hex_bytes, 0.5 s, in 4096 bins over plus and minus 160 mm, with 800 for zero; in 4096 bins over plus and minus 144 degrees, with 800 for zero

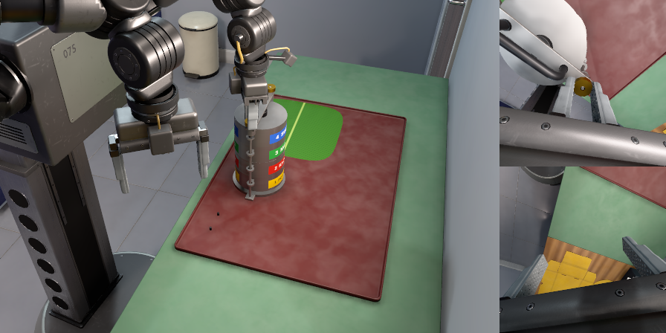R -128 506 577, 0 100 0, 96 0 29, 110. L 7 624 901, 0 100 0, 17 0 -99, 24. Base. Camera 867, 0 64 77, 100 -1 0

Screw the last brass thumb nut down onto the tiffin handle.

80080080080080080000080C801802802801B8ED37800800800
